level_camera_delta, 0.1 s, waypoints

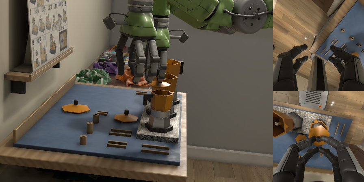R 75 306 1293, 0 100 1, 9 1 -100, 10, tips 18 -12 146, 18 14 146, -18 6 145, -18 -6 145. L 15 244 1049, 0 100 0, -48 0 88, 61, tips 18 38 146, 18 -38 147, -18 -38 147, -18 38 147. Base. Camera 1329, 2 26 96, 100 -8 0

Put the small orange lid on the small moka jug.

R501509499499500500490t500509496i500487495m500489495r500511495 L499500501500500500501t500500500i500498500m500500500r500500500 B500500500
